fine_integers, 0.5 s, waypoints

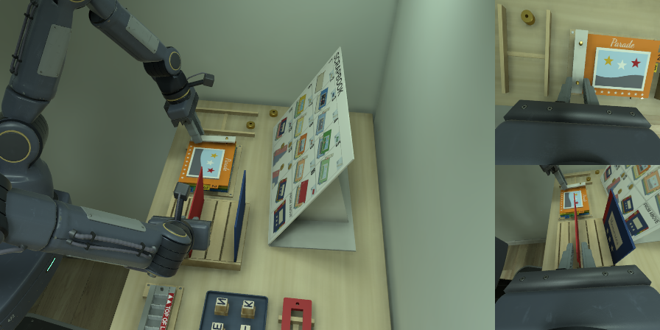R 450 171 117, -16 80 -58, 98 19 -1, 15. L 331 524 46, 34 7 -94, 19 -98 0, 21. Base. Camera 784 -551 966, -21 72 -66, 95 30 2
44972,17072,11716,-14599,-17667,-7439,1538,33101,52405,4641,-30464,-2978,-5374,2096,0,0,0

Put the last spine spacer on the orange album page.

45000,17085,11672,-14599,-17666,-7439,1538,33164,52406,4184,-30491,-2985,-5279,0,-1,-3,-3
